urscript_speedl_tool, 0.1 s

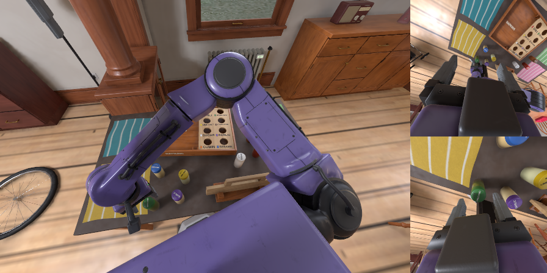R -210 518 89, 0 100 0, 77 0 64, 64. L -341 99 304, 0 100 0, 91 0 42, 94. Base. Head -25 55. Camera 640, 0 82 57, 100 0 0

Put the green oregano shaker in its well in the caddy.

speedl(in_tool([0.000, -0.001, 0.071, 0.00, 0.00, 0.00]), a=5) # right
rq_move(81) # right
speedl(in_tool([0.000, 0.000, 0.000, 0.00, 0.00, 0.00]), a=5) # left
rq_move(0) # left
set_base([0.000, 0.000, 0.00])
set_head([0.00, 0.00])
